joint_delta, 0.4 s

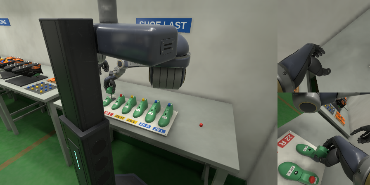R joints -33 84 -102 60 100 -41 -16, 259 336 88, 0 0 -100, -25 97 0, 30, tips 14 25 124, 21 70 125, 4 70 125, -12 67 121, -27 68 109. L joints 91 43 -39 98 48 -95 -20, 362 542 155, -1 0 -100, -98 -21 0, 60, tips 15 -9 125, 21 -84 125, 4 -84 125, -12 -85 122, -28 -87 109. Torso joints 592. Base. Camera -311 -438 545, 67 59 -45, 66 -75 0

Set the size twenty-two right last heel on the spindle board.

R498487498494494507496485t504534487i499479494m501488496r500494498l500500500 Lt500501500i500500500m500500500r500500500l500501500 B500500500
